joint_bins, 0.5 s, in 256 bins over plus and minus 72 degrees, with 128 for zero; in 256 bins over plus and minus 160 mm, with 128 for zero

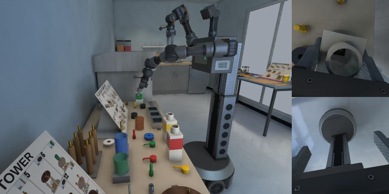R joints 161 16 -121 118 -49 56 -166, 367 -123 524, 0 0 -100, 0 -100 0, 110. L joints 87 -16 -120 50 -53 -2 -33, 652 -75 106, 36 -9 -93, -26 -97 0, 58. Torso joints 804. Base. Camera 772 1276 486, -13 -95 -29, -99 14 -1

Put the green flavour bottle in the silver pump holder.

128 128 128 128 128 128 128 255 134 133 132 139 124 126 132 114 128 128 128 128
